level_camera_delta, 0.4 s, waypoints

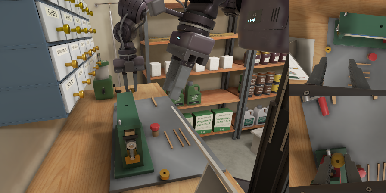R -67 208 600, 0 100 0, 99 0 13, 23. L 52 126 340, -34 94 -1, -15 -4 99, 40. Base. Camera 371, -2 38 93, 100 7 0

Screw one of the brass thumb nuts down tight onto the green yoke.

R500478474500467500477 L500500500500500500500 B500500500
